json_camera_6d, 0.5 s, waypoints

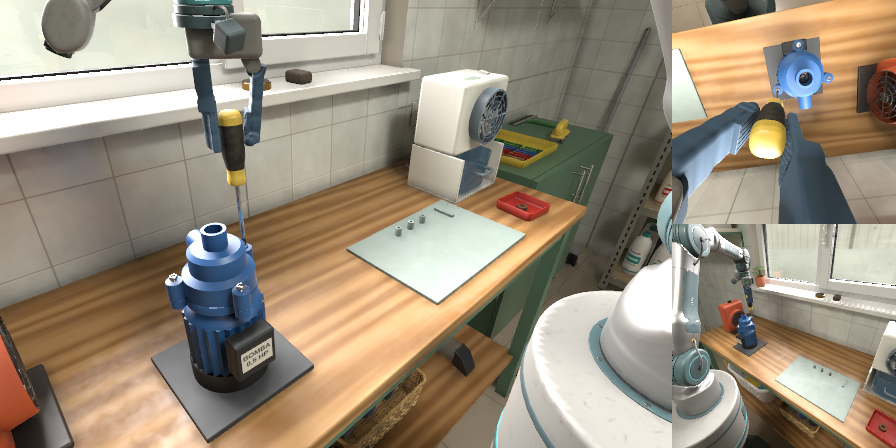R -151 -110 525, -3 86 51, -96 13 -27, 28. Base. Camera 539, 3 -86 -50
{"arm": {"position": [-0.151, -0.110, 0.525], "rotation": [0.293, 0.491, -0.820, -0.956, 0.125, -0.267], "gripper": 0.028}, "base": [0.000, 0.000, 0.000]}

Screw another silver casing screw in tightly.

{"arm": {"position": [-0.151, -0.114, 0.519], "rotation": [0.336, 0.490, -0.804, -0.941, 0.143, -0.306], "gripper": 0.000}, "base": [0.000, 0.000, 0.000]}
